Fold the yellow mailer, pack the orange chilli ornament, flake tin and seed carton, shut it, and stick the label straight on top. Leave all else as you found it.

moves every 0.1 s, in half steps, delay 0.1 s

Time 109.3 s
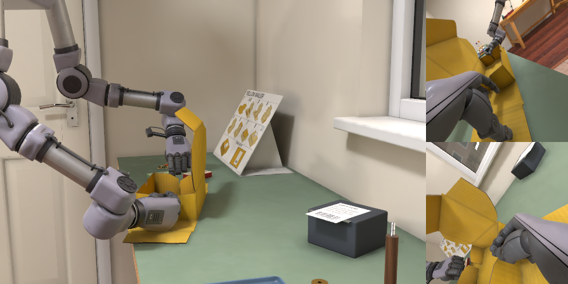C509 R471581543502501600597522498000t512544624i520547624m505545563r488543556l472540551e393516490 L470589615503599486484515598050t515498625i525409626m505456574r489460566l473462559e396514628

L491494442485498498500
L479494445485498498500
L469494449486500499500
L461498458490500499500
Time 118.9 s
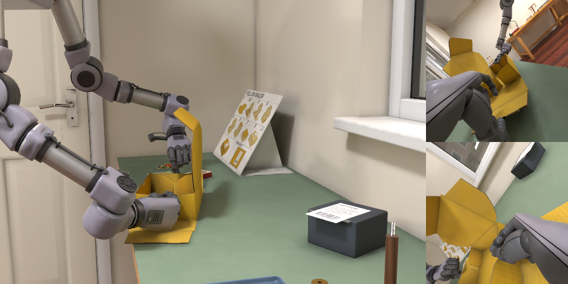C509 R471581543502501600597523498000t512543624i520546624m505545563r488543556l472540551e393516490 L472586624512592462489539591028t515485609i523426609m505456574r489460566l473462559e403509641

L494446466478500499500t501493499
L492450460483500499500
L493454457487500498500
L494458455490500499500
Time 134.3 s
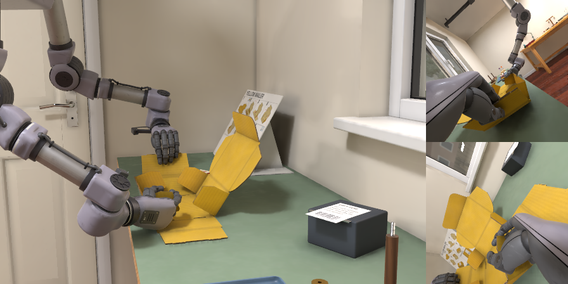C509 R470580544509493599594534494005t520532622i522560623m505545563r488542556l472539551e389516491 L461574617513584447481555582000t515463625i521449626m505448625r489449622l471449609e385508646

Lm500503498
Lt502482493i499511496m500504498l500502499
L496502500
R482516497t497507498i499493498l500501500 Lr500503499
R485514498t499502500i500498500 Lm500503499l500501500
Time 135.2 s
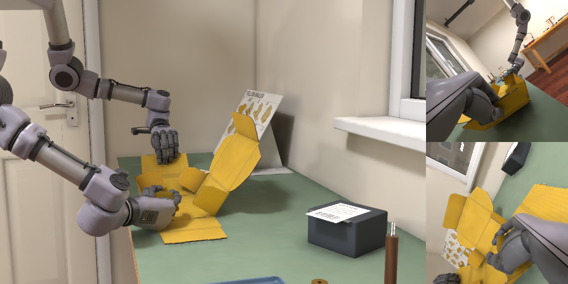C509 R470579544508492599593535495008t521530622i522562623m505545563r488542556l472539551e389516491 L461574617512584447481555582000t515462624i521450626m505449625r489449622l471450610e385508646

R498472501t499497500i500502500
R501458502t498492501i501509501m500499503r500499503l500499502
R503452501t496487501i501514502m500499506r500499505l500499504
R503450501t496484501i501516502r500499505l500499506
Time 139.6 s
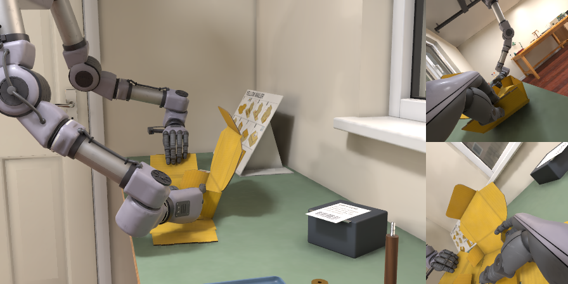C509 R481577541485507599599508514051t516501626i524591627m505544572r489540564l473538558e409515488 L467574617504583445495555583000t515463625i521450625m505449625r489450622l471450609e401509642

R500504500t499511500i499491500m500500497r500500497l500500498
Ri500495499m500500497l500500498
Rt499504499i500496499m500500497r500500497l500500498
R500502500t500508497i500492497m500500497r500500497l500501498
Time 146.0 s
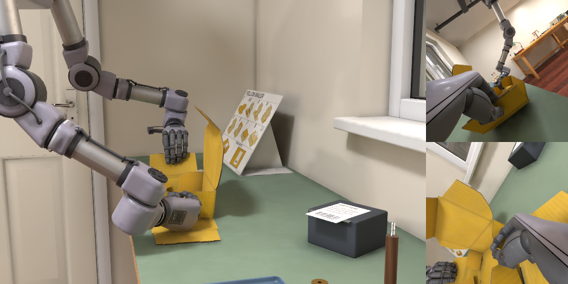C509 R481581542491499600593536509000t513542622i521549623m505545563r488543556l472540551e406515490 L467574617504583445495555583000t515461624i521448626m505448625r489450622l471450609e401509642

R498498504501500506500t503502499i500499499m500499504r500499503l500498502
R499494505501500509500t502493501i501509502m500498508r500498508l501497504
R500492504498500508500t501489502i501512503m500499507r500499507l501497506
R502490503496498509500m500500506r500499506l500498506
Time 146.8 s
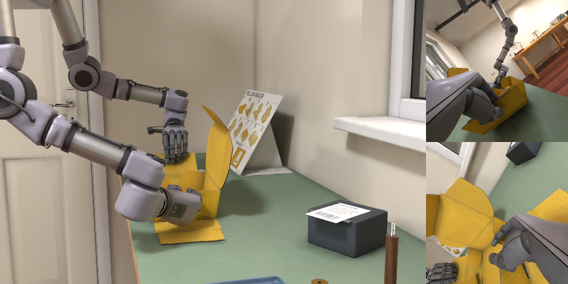C509 R481578543490501600589545508006t514531624i522561625m505543574r489540566l473537560e401516491 L467574617504583445495555583000t515461624i521448626m505448625r489450622l471450609e401509642

R500498500501500497500t500490500i502517500
R500498500t500493500i501515500
R500498500500500496500i501511500
R500498500500500496500i500505500
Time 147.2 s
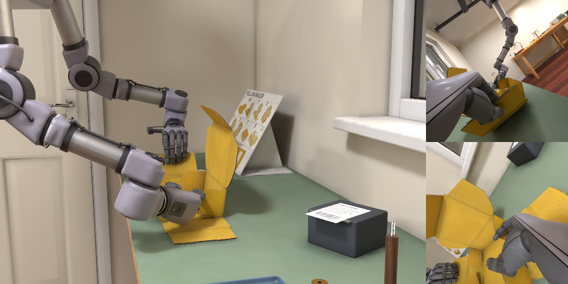C509 R481577543490501600590544508023t515522624i523577625m505543574r489540566l473538560e400516491 L467574617504583445495555583000t515461624i521448626m505448625r489451621l471450609e401509642

R497498499501500497500i500502500
R497498499501500497500t500494501i500507500
R497498499501500495500t500490500i501510499 Li499512495r499500500
R496500500501500495500t500488500i501513499
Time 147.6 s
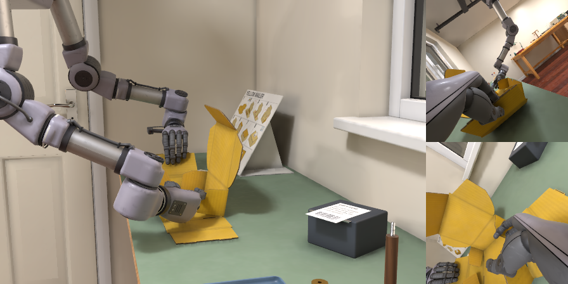C509 R481577543490501600591541508029t515518625i524581625m505543574r489540566l473538560e400516491 L467574617504583445495555583000t515461624i521448626m505448625r489451621l471450609e401509642

R495500499501500495500t500488500i501515499
R495502499500500496500i501513499
R495502499500500496500
R495502499500500496500i500503500 Lt501483493i499515495
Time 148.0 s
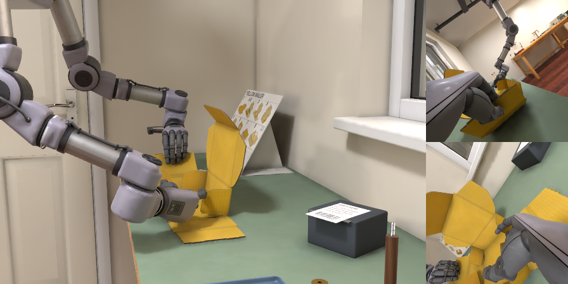C509 R480577542490501600593537509049t515505625i525595624m505543574r489540566l473538560e399516490 L467574617504583445495555583000t516460624i521447626m505448625r489450622l471450609e401509642

R495502499501500495500i500500501
R496500500501500495500i500497502
R496498500501500495500i499494502
R496500500500500493500i499493501
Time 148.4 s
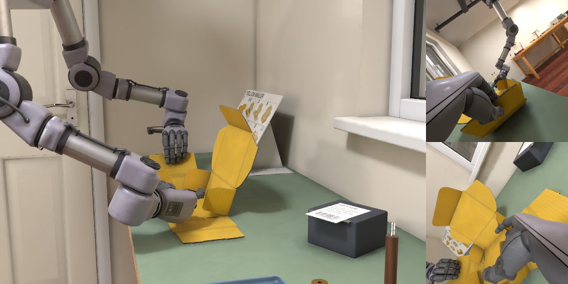C509 R479577542490501600594533509050t514504625i525595625m505543574r489540566l473538560e399516490 L467574617504583445495555583000t516460624i521447626m505448625r489450622l471450609e401509642

R497502499499500491500
R499504498500500488500
R499506498502500487500t501501500
R498506501502498485500t501507500i500494500m500500498r500500498l500500498
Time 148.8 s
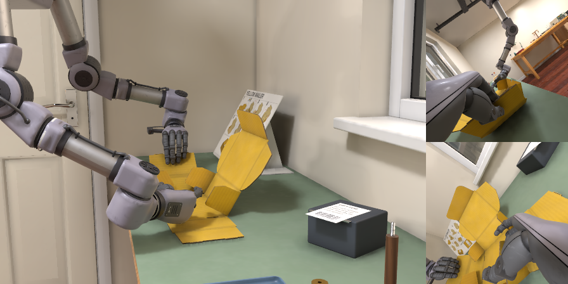C509 R478577542491502600596527509047t515505625i524589626m505543574r489540566l473538560e400515489 L467574617504583445495555583000t516460624i521447626m505448625r489450622l471450609e401509642

R501506502502500485500t501500500i500499500m500501500r500500499l500500499
R500506500502500487500t500504500i500495500m500500499
R499504498500500493500t499497500i500502500m500500501r500500501l500500501
hold
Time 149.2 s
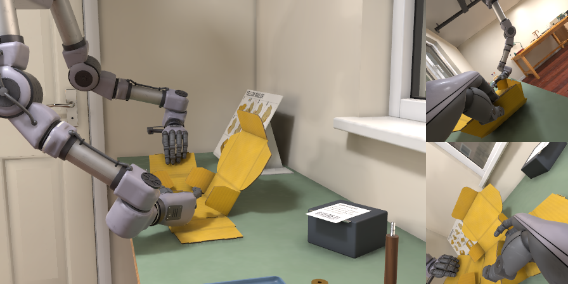C509 R478578542491501600598517509042t515508625i524586626m505544573r489540565l473538559e405515489 L467574617504583445495555583000t516460624i521447626m505448625r489450622l471450609e401509642

Rt500497500
hold
hold
R500484500t500496500i500503500
R500468500t500493500i501507500
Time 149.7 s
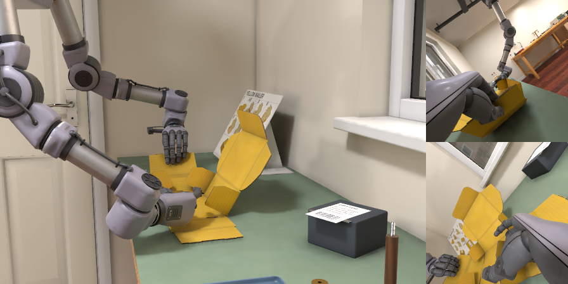C509 R478578542490502600598517509046t515505625i524588626m505544574r489540566l473538560e405515489 L467574617504583445495555583000t516460624i521447626m505448625r489450622l471450609e401509642

R498462501t500490500i501509500
R500464500t500497500i500503500 L500500500500502500500
R502474499499500498500t500497500i500503500 L503500501500506500500
R505488497500500496500t500496500i500504500 L507500500500512500500
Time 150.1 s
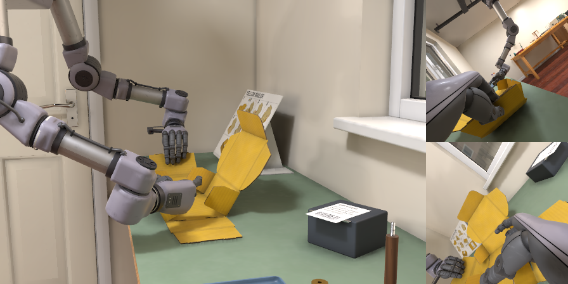C509 R478571542490502600598517509057t515497625i525595626m505544574r489540566l473538560e397515488 L467574617503583445495555583000t516460624i521447626m505448625r489450622l471450609e401509642

R505496497500500496500t500492498i501508499 L510500501500514500500t500483493r500502499
R507496496500500496500t501493498i501507498 L510500501500514500500
R504496495499500494500t500495499i500504499 L508500502500516500500
R504496495499500494500 L508500502500516500500
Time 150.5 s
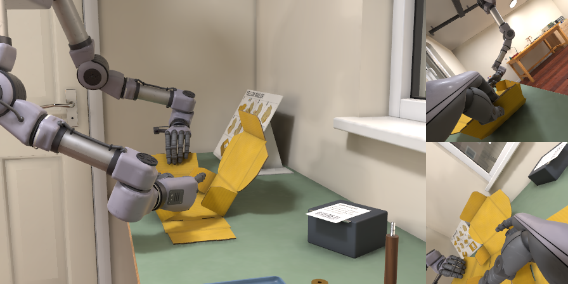C509 R479570542490503599599513509068t515490623i526603625m505544574r489540566l473538560e397515487 L468574617498583444503556583000t516461624i521447626m505448625r489451621l471450609e408508641

R506496494499500494500t500499500 L508500502502516499500
R504498495 L508500502503514501500
R504498495498500497500 L504500500501510502500
R504498495497500495500
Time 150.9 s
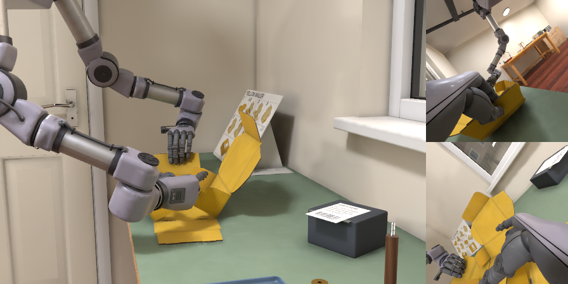C509 R480569540490504599599510509071t515488623i526604625m505544574r489540566l473538560e398515487 L470574617493584445512555583000t516461624i521447626m505449625r489452621l471450609e416506639

R502498496
hold
hold
hold
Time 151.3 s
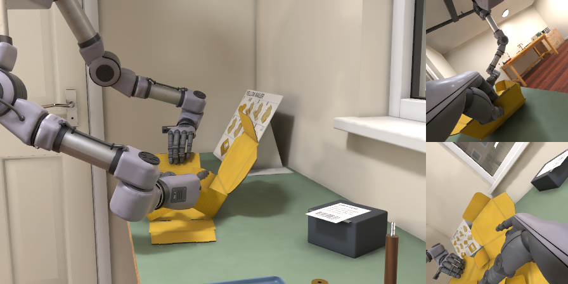C509 R481569540491506599599508509071t515488623i526604625m505544574r489540566l473538560e398515486 L470574617492583445512555582000t516461624i521447626m505449625r489452621l471450609e418506638

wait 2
L498500501
hold
Li499515494m500501500
hold
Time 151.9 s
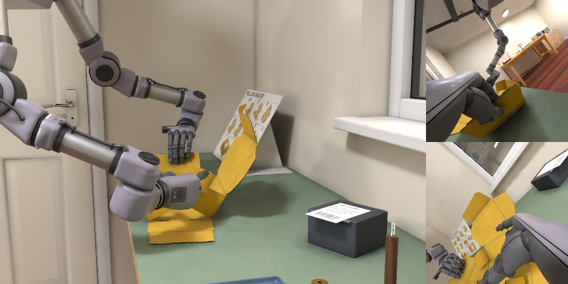C509 R481569540491506599599508509071t515488623i526604625m505544574r489540566l473538560e398515486 L470574617492583445512555583000t516461624i521447626m505449625r489452621l471450609e417506638

hold
R512512504
R522526505498500504500i500501500
R520532509497500511500
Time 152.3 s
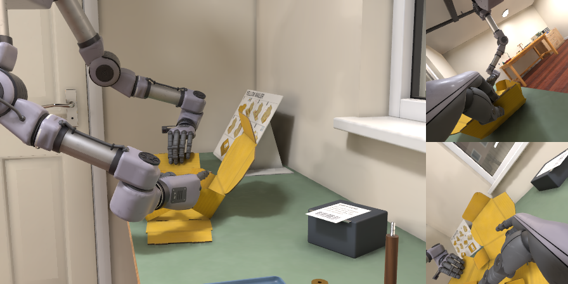C509 R481570540491506599599508509071t515488623i526604625m505544574r489540566l473538560e399515486 L470574617492583445512555582000t516461624i521447626m505448626r489451621l471450609e417506638

R503532505498500515500i500499500
R482524501498500513500
R473512498498500508500t500501500
R474508499499500498500
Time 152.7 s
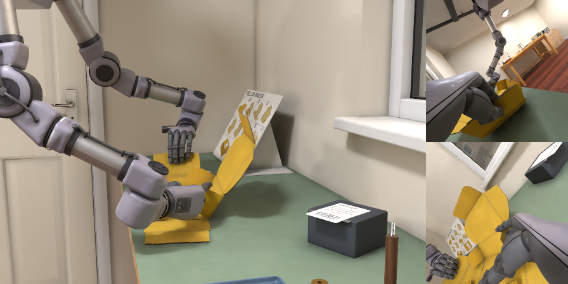C509 R482575541490506599598516509069t515488623i525601626m505544574r489540566l473538560e404515488 L470574618492583445512555583000t516461624i521447626m505448626r489451621l471450609e417506638

R481510500501500490500i500502499
R492510498500500488500t500504501
R498508497499500491500t500505501i500503499
R499506498i500500499
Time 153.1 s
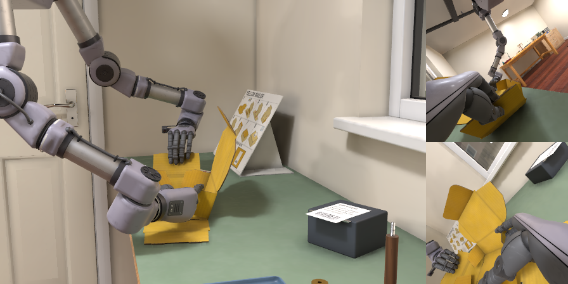C509 R479577541490506599599512509066t515490623i525598627m505544574r489540566l473538560e403515488 L470574618492583445512555583000t516461624i521447626m505448626r489451621l471450609e417506638

Rt499509502i500499501m500500499r500500499l500500499
Rt499514502i500492501m500500497r500500497l500500497
R500504500t499519502i499487502
Rt499515501m500500497r500500497
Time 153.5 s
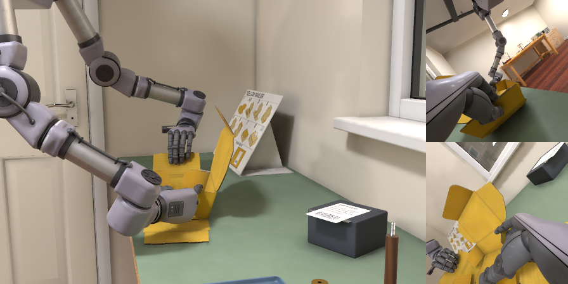C509 R479577541490507599599509509054t516499626i525594628m505544573r489540565l473538558e404515488 L470574618492583445512555582000t516461624i521447626m505448626r489451621l471450609e417506638

R500504500t499510500i499491501m500500497r500500497l500500498 Lt499483493r500502499
Rm500500497l500500498
R500502500501500502500m500500497r500500497l500500498
R500502500t499502499i500499499m500500497r500501497l500500498
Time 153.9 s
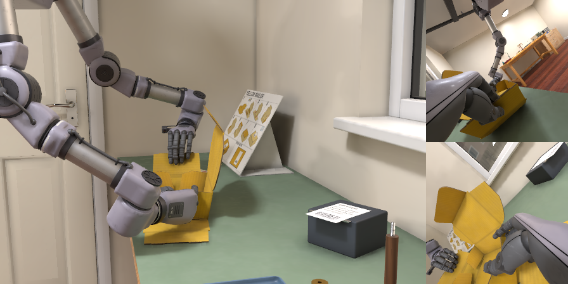C509 R479578541490507599599510509033t516515626i523581629m505544569r489540561l473538555e404515488 L470574618492583445512555582000t515461624i521447626m505448626r489451621l471450609e417506638

Rt500502499i500498499m500500497l500501498
R500504500t500503499i500498498m500500497r500501497l500501498
Rt500513497i499485495m500500497r500501498l500501498
R502504499t500507498i500491496
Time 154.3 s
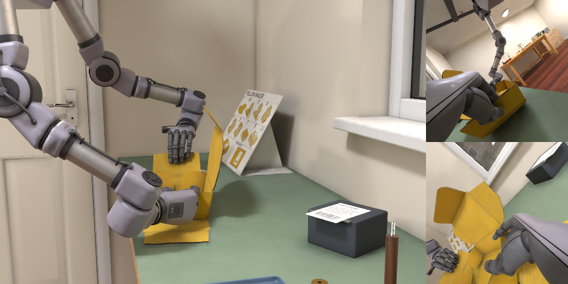C509 R479578541490506599599510509029t516517625i523578628m505544565r488541558l473538553e405515488 L470574618492583445512555583000t515461624i521447626m505448626r489451621l471450609e417506638

Rt500503499i500497498m500501498r500501499l500501499
R500502500t499495500i500505500m500500502r500500502l500500501
R500504500t499498501i500502502m500500511r500498510l500499508
R498504501499500503500t499500500i500501501m500499511
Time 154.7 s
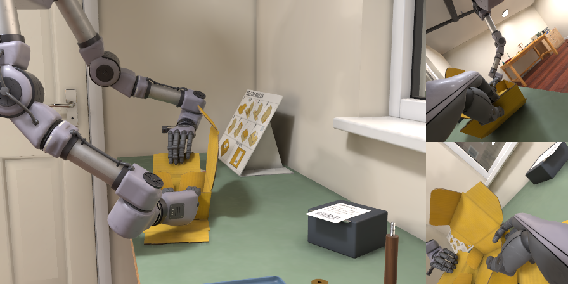C509 R479578541490506599599510509018t516523624i522569624m505544563r488542557l472539552e406515488 L470574618492583445512555583000t515461624i521447626m505448626r489451621l471450609e417506638

R497506499500500504500t499508499i499493499m500500506r500499505l500499504
R494506501501502506500t500517496i499486496m500500497r500501498l500500498
R497506502501504506500t500514497i499488497m500500497r500500497
R495506503501504506500t500506499i500496499m500500497r500500497
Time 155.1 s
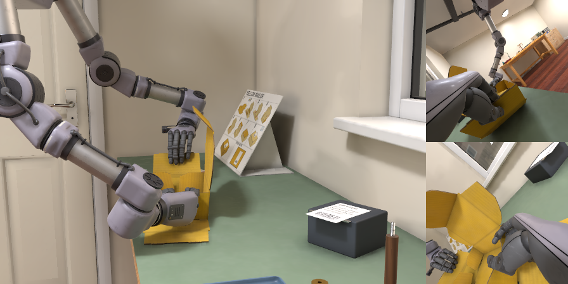C509 R479579541491506599599512508009t516529623i522563624m505543572r489540564l473538558e405515489 L470574618492583445512555583000t515461624i521447626m505448626r489451621l471450609e417506638

R495504503503504505500t499497501i500503501m500500497r500500497l500500498
R495502503503502505500t499488503i501512503m500500504r500500504l500500504
R497504502503502505500t499488503i501515504l500500504
R498504501t499490502i501514503
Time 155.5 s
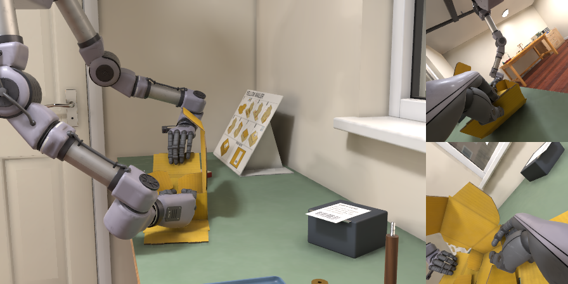C509 R478580542493504600599516506004t516533623i522560623m505543569r489540562l473538556e404515489 L470574618492583445512555583000t515461624i521447626m505448626r489451621l471450609e417506638

Rt499493501i501513502
R500504500499500503500i501510501
Ri501509501 Lt500484494i499515494
R500504500
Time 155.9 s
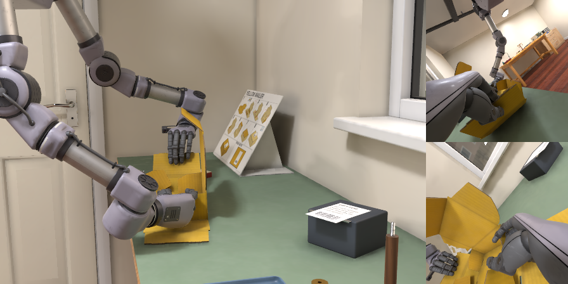C509 R478579542494503600598517506019t515523625i522570626m505543574r489540566l473538560e404515489 L470574618492583445512555583000t515461624i521447626m505448626r489451621l471450609e417506638

hold
R500504500500500504500
R498502501500502516500t499500499i500505500
R498498501499506529500
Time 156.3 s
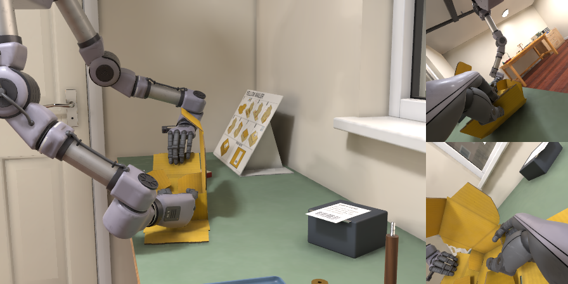C509 R478579542494503600598518506020t515522625i523571626m505543574r489540566l473538560e403515489 L470574618492583445512555582000t515461624i521447626m505448626r489451621l471450609e417506638

R498496501497504534500t500501500
R497496499498502536500t501500500i501506500
R499498498498500536500
R497498499498502532500t501498500i501507500
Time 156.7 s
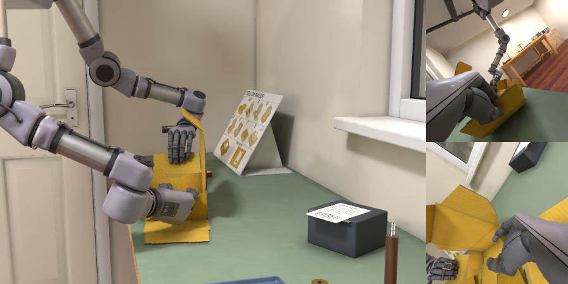C509 R478577542495503600592539503020t515522624i523571626m505543574r489540566l473538560e395516490 L470574618492583445512555582000t515461624i521447626m505448626r489451621l471450609e417506638

R495502499498502520500t500497500i501509500
R492504498500500507500t500498500
R492506498t500496500i501511500
R492506498500500500500t500498500
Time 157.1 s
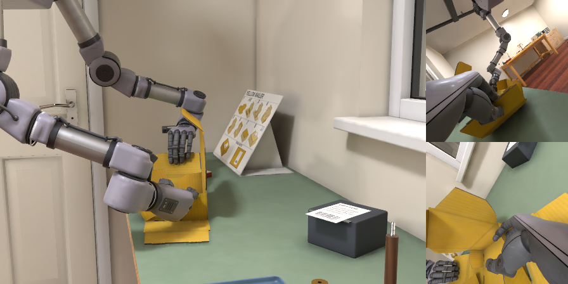C509 R478576542496503600588548502024t515520624i523574625m505543574r489540566l473538560e392516492 L470574618492583445512555582000t515461624i521447626m505448626r489451621l471450609e417506638

R491506496501500497500t500495500i501512499
R491506496t500498500i501510499
R491506496501500497500t500495500i501512499
R492508498501500497500t500498500i501510500
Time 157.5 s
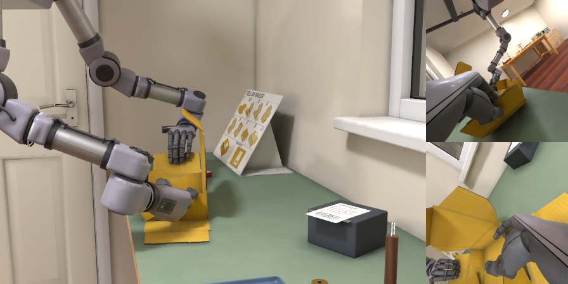C509 R477576542496503600589545503030t515516624i523579625m505543574r489540566l473538560e391516491 L470574617492583445512555582000t515461624i521447626m505448626r489452621l471450609e417506638

R492508498501500497500t500495500i501512500
R493508497499500498500t500497500i501510500
R492506498499500498500t500494500i501512499
R492506498501500497500t500497500i501509499
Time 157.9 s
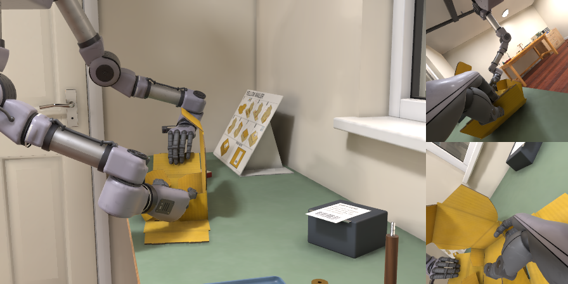C509 R476576542496503600591541503037t515512624i524585625m505543574r489540566l473538560e391515491 L470574618492583445512555583000t515461624i521447626m505448626r489451621l471450609e417506638

R492506498501500497500t500495500i501511499
R493506497499500498500t500498500i501508499
R493506497500500500500t500495500i501510499
R493506497502500499500t500497500i501508499
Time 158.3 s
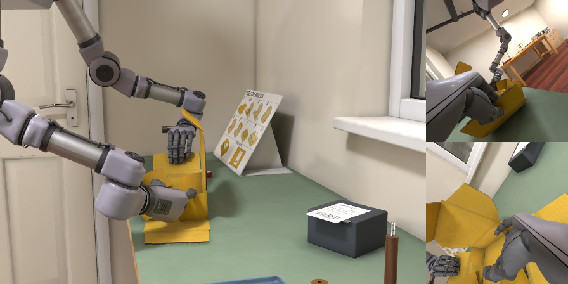C509 R474576542496503600593537502045t515507624i525591625m505543574r489540566l473538560e390515490 L470574618492583445512555583000t515461624i521447626m505448626r489451621l471450609e417506638

R493506497501500497500t500494500i501509499
R495506499501500497500t500497500i501506499
R495510499500500493500i500504500
R497512499500500488500i500499500
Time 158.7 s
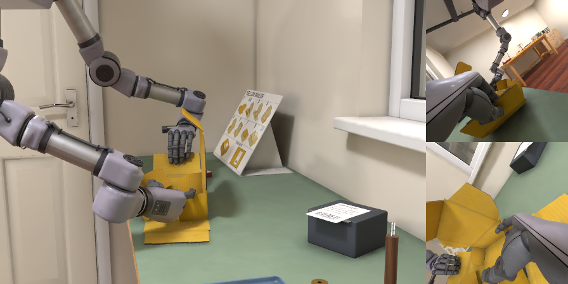C509 R474577542496503600594534503053t515502624i525597625m505543574r489540566l473538560e390515490 L470574618492583445512555583000t515461624i521447626m505448626r489451621l471450609e417506638

R499512498501500486500t500503500i499495501
R499512498501500486500t500508500i499489501m500500499r500500498l500500499
Rt501515500i499483501m500500497r500500497l500500497
Rt499511500i499487500
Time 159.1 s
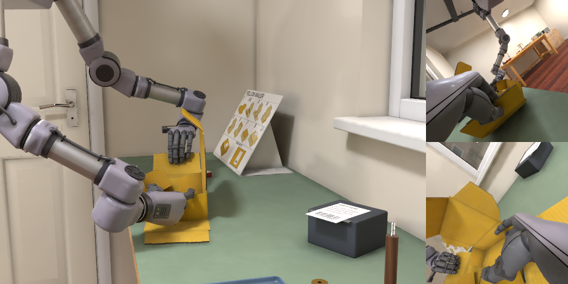C509 R474578542497503600597523503045t517506624i524590626m505543574r489540565l473538559e394515489 L470574617492583445512555583000t515461624i521447626m505448626r489451621l471450609e417506638

Rt498503500i500495500m500500497r500500497
Rt497496500i500503500m500500497r500500497l500500498
R497504499499500498500t497493500i501506500m500500497l500500498
R496506498500500496500t497493500m500500497r500501498l500501498
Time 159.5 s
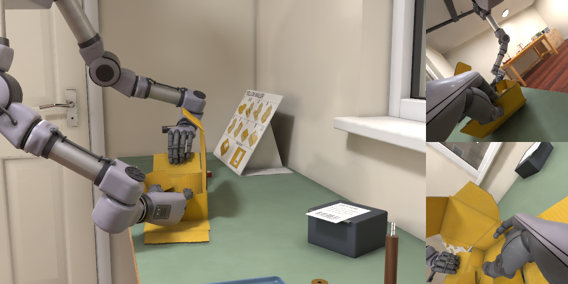C509 R474578542497503600597523503035t518512625i524582626m505544569r489540562l473538556e395515489 L470574617492583445512555583000t515461624i521447626m505448626r489451621l471450609e417506638

R496508498500500493500t497507499i499495499m500500499r500501500l500501500
R497508499500500493500t497516498i499487498
R497508499t497523497i498481497m500500499r500501499l500500499
R497506499t497520496i499481496m500501498r500501497l500501498
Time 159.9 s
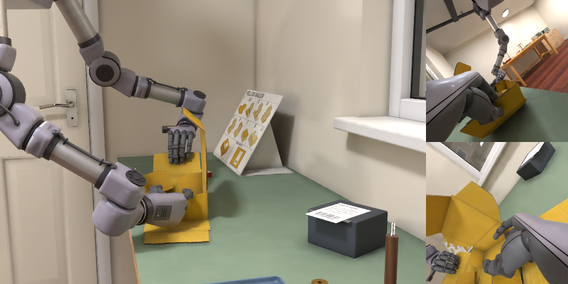C509 R474579542497503600598519503024t520520624i523575625m505543568r488541561l473539555e396515489 L470574617492583445512555582000t515461624i521447626m505448626r489451621l471450609e417506638

R499506498t497516497i499485497m500500497
R500504500499500498500t497512497i499489497m500500497r500501497l500501498
R502502499t497504500i500495500m500500497l500501498
R503502501501500497500t497496502i500502502m500501498r500501498
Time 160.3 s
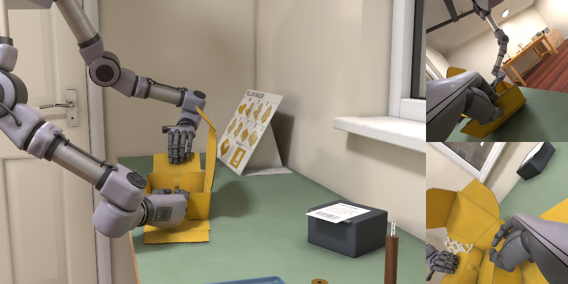C509 R474580542497503600598519503000t518540620i521556621m505544564r488543557l472540553e397516489 L470574617492583445512555583000t515461624i521447626m505448626r489451621l471450609e417506638

Rt498491503i501507503l500500498
R503502501501500497500t498490503i501508503l500500499
R503504501t498491502i501509502m500500501r500499501l500499501
R504506500t498492501i501509502m500500503r500499503l500499502
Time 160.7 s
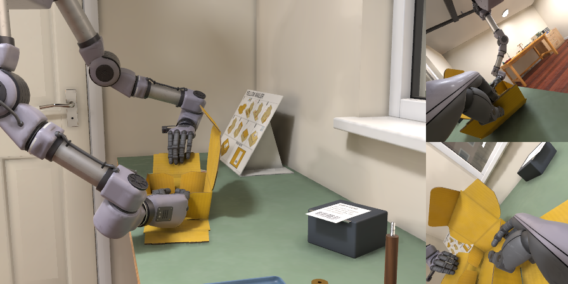C509 R475579542497503600599517503003t518533623i521558623m505545563r488543556l472540551e398515489 L470574617492583445512555583000t515461624i521447626m505448626r489452621l471450609e417506638

R504506500t497493501i501510502m500499504r500498504l500499503
R505506501500498500500t497494501m500499505r500499504l500499503
Rt497495501m500499504r500499503l500499503
R504508502500500500500i501511502m500500503r500499503l500499503
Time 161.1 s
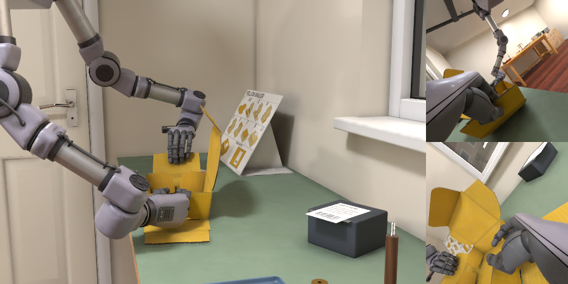C509 R476579542497503600599516503009t518528624i522559623m505544568r488541560l473539554e400515489 L470574617492583445512555582000t515461624i521447626m505448626r489452621l471450609e417506638

R503508501t497496500m500500503
Rr500500502l500500502
Rm500500502
Rr500500501
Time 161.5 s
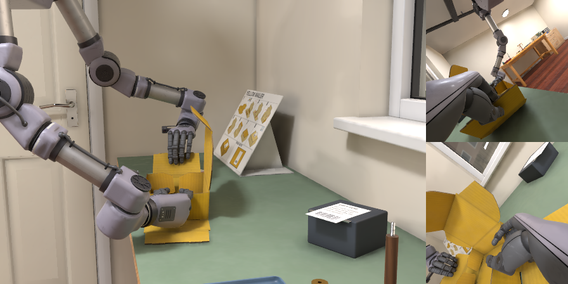C509 R476579542497503600599515502012t518526624i522561624m505543571r489541563l473538557e400515489 L470574617492583445512555582000t515461624i521447626m505448626r489452621l471450609e417506638

Rm500500501r500500501 Lt501485494i499516494
Rl500500501
R500508500500498500500t497496501i501509502m500500501r500500501
R500510500t497495501i501511502m500500502r500499502
R500510500501500497500t497494501i501512502l500499501
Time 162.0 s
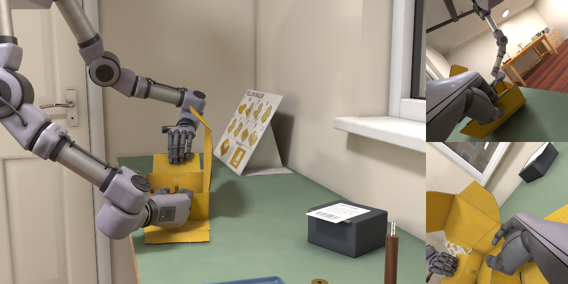C509 R476579542497503600599515503012t518525624i522562624m505543572r489541564l473538558e401515489 L470574617492583445512555583000t516462624i521449626m505449625r489452621l471450609e417506638

R500512500501500497500t496494500i501513501m500500502 Li499514494m500503497
Rt495493500i501515502
Rt494492500i502517502
Rt493492500i502519502m500501502
